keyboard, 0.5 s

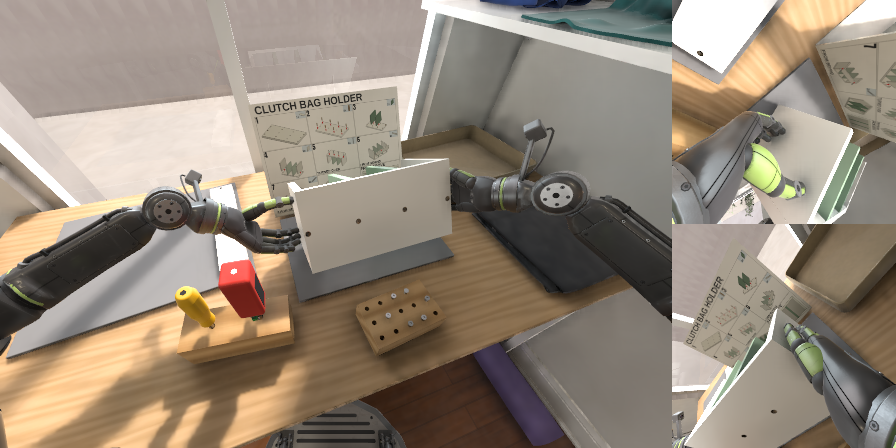R 180 344 409, -97 24 5, 17 52 84, 31, tips 54 104 75, 27 144 96, 4 155 100, -18 146 96, -40 123 85. L -97 387 373, 95 -1 30, -1 -100 -1, 83, tips 16 2 124, 20 -94 125, 6 -99 125, -12 -95 121, -28 -96 107. Base. Head 0 47. Camera 524, 0 74 68, 100 0 0

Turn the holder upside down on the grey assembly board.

R> a5 r16 w21 k19 l6 x14 thumb 2 0 0 index 0 -1 1 middle 0 -2 3 ring 1 0 1 little 1 -2 1 L> d1 f2 w4 k19 q1 l6 x14 thumb -1 -1 1 middle -1 3 0
